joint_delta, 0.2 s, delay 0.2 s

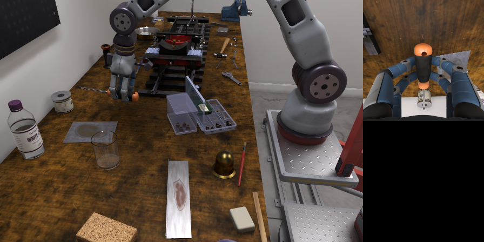R joints -2 29 98 -1 44 -86, 892 19 83, 15 0 -99, 3 100 0, 25, tips 18 -21 146, 18 20 145, -18 18 145, -18 -19 146. Torso joints 394. Camera 596 816 550, 10 -82 -57, -99 -12 0

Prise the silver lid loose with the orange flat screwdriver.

R507505491503500475485t500539477i500449463m500451464r500551462
